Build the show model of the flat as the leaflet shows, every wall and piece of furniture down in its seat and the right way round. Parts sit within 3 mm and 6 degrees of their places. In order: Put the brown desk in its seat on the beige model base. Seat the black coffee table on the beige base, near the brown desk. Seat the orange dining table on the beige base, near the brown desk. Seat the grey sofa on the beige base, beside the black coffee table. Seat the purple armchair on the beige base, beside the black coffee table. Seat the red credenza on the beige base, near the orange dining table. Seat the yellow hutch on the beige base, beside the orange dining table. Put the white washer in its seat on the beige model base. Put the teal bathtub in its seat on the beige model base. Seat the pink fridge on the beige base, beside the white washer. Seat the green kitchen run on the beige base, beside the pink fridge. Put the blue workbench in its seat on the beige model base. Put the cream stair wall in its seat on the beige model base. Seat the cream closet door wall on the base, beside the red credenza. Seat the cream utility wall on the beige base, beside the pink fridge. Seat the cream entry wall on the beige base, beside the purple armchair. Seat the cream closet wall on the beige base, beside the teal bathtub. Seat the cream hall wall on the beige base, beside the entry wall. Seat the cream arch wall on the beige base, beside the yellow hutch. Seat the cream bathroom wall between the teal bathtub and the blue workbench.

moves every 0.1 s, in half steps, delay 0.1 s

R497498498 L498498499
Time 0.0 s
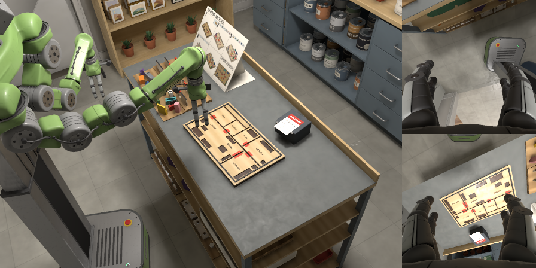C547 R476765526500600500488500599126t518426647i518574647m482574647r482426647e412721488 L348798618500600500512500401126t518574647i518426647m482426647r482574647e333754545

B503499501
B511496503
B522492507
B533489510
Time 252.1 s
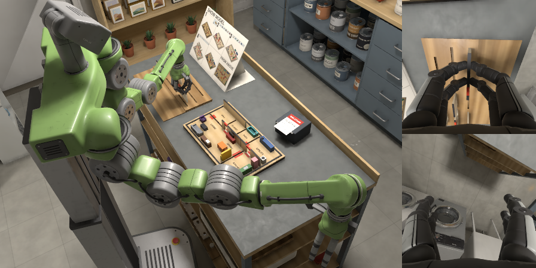C547 R572765381500600500560500580126t518426647i518574647m482574647r482426647e498717399 L450813618500600500411500454001t518508646i518491646m482491646r482507646e418753547

L569454428500496500500e516490466
L581472417498496499500
L588486412498494499500
L588494412
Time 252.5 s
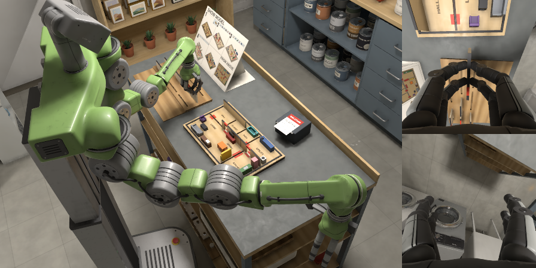C547 R572765381500600500561500580126t518426647i518574647m482574647r482426647e497717399 L465804602500600501413501451001t518508646i518491646m482491646r482507646e420750540

L582498415498496499500
L576502423498496499500
L564504434500496497500
L553508446
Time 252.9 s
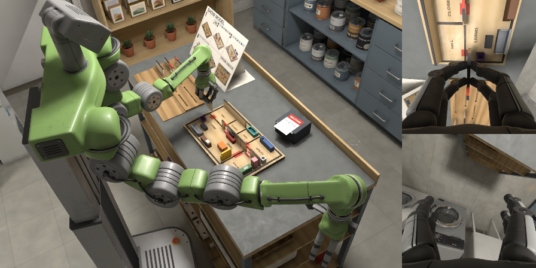C547 R572765381500600500560500580126t518426647i518574647m482574647r482426647e497717399 L483804585500600501415500448001t518508646i518491646m482491646r482507646e425749534

L536512462498498499500
L523514477498498499500
L511512488
L502508494
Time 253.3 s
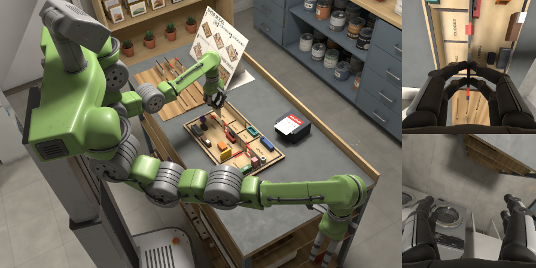C547 R572765381500600500560500580126t518426647i518574647m482574647r482426647e497717399 L490807578501600501415501447001t518508646i518491646m482491646r482507646e427749531

hold
hold
hold
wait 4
L497508500
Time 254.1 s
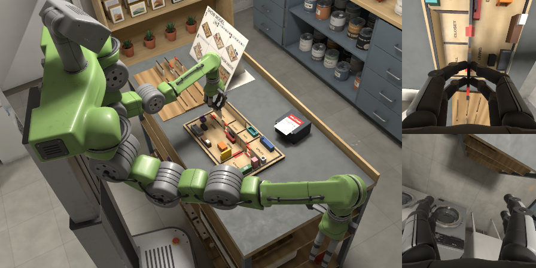C547 R572765381500600500560500580126t518426647i518574647m482574647r482426647e497717399 L491808577501600501415501447001t518508646i518491646m482491646r482507646e427750531

L496518502498498499500
L496534502
L497546500500500500500
L497544500
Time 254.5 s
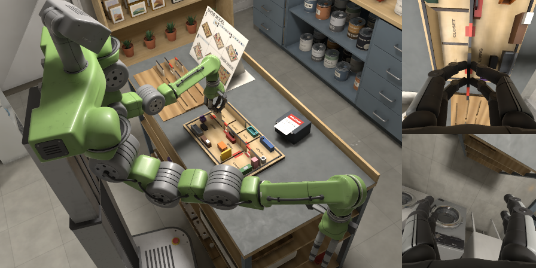C547 R572765381500600500560500580126t518426647i518574647m482574647r482426647e497717399 L490813577501600500416501446001t518508646i518491646m482491646r482507646e427751531

L497532500
L497520500
L498510499
hold
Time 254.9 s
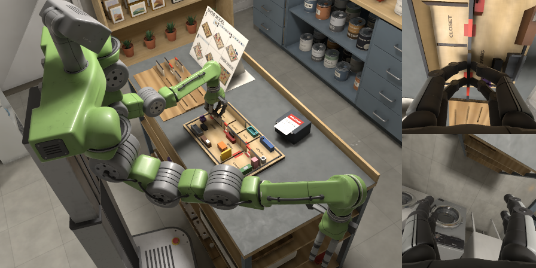C547 R572765381500600500560500580126t518426647i518574647m482574647r482426647e497717399 L490820577501600500416501446001t518508646i518491646m482491646r482507646e427754531

hold
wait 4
L499500502
L499504502
L498506499
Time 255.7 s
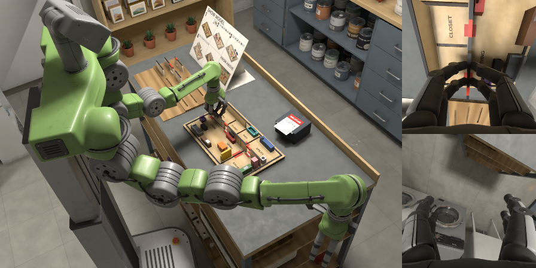C547 R572765381500600500560500580126t518426647i518574647m482574647r482426647e497717399 L491820577501600500416501446001t518508646i518491646m482491646r482507646e427754531

L498508499
L497508500
L497508500i500518491r500482492
L497506500
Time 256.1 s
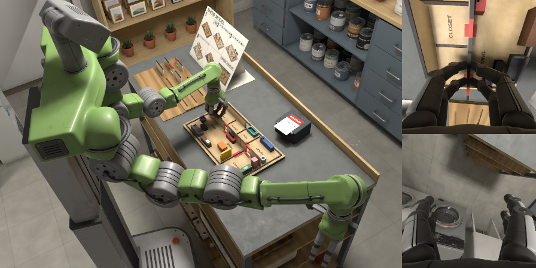C547 R572765381500600500560500580126t518426647i518574647m482574647r482426647e497717399 L491822577501600500416501446001t518508646i518491646m482491646r482507646e428755531

L497504500
L497502500
hold
hold
L499504502t500494497i500510496m500509496r500491496
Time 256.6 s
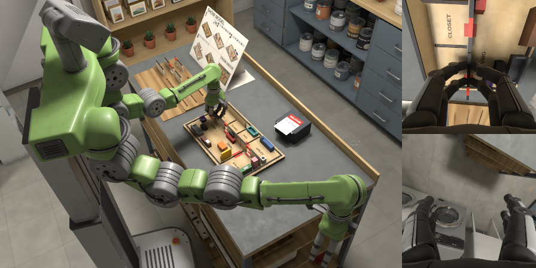C547 R572765381500600500560500580126t518426647i518574647m482574647r482426647e497717399 L491823577501600500416501446001t518508646i518491646m482491646r482507646e427755531

Lt500501500i500501500m500501500r500499500
Li500499500m500499500r500501500
L497502500t500501500i500498500m500498500r500501500
L497500500t500502500i500498500m500498500r500502500
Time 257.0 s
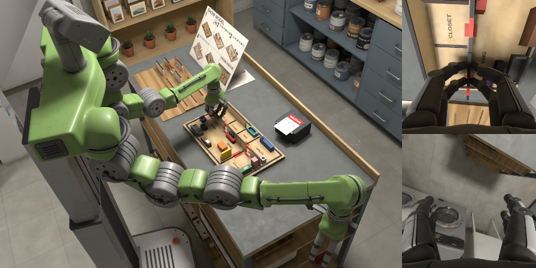C547 R572765381500600500560500580126t518426647i518574647m482574647r482426647e497717399 L491823577501600500416501446004t518510646i518490646m482490646r482509647e428755531

L497496500t500503500i500498500m500498500r500502500
L497484500t500505500i500495500m500495500r500506500
L495472503m500496500r500506500
L486464519t500503500
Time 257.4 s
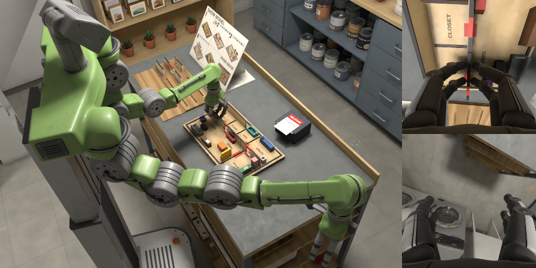C547 R572765381500600500560500580126t518426647i518574647m482574647r482426647e497717399 L491822577501600500416501446010t518513646i518487646m482487646r482512647e427755531

L474462541499502502500
Re503496500 L456466571e502494531
L444474594500504500500
L435484608500504500500
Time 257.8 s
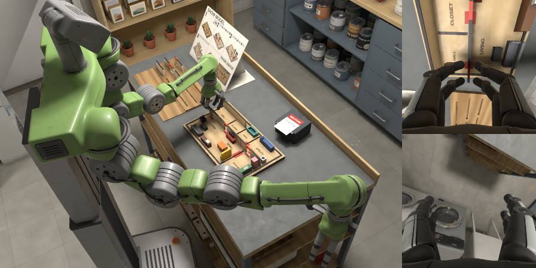C547 R572765381500600501561500580126t518426647i518574647m482574647r482426647e497717399 L486814585501600500415501447016t518516646i518484646m482484646r482516647e427753535

L432490611502504501500
L429494611502504501500
L429494611502504501500
L432494611
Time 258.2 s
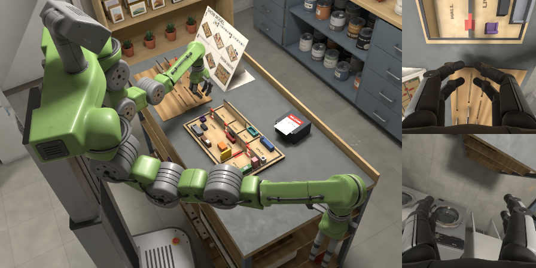C547 R572765381500600500560500580126t518426647i518574647m482574647r482426647e497716399 L472812609501600500414501450016t518516646i518484646m482484646r482516647e426751546

L433496609502502501500
L434496605502504501500
L438498600
L446500586503504500500
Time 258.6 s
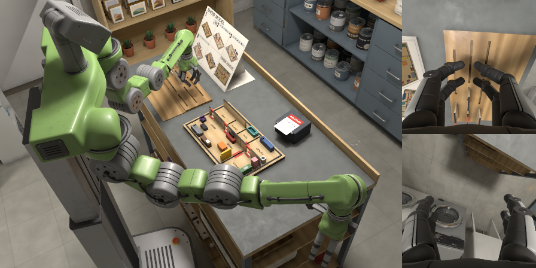C547 R572765381500600500560500580126t518426647i518574647m482574647r482426647e497716399 L458811632500600499412500452016t518516646i518484646m482484646r482516647e425746562

L456504568
L470506549
L478508534
L487508518
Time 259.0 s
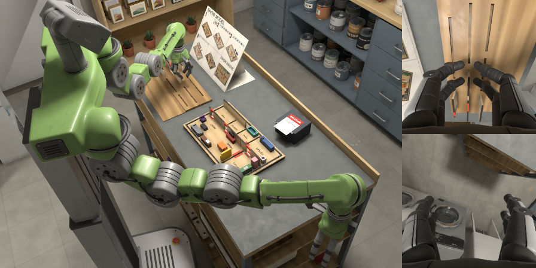C547 R571765381500600500560500580126t518426647i518574647m482574647r482426647e497716399 L448812648500600499412500453016t518516646i518484646m482484646r482516647e423740575

L495506506
L500502500
hold
hold
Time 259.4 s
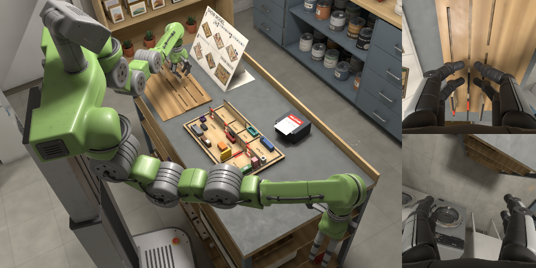C547 R572765381500600500560500580126t518426647i518574647m482574647r482426647e497716399 L447814650500600500412500453016t518516646i518484646m482484646r482516647e423739578

hold
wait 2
L498496496
hold
hold
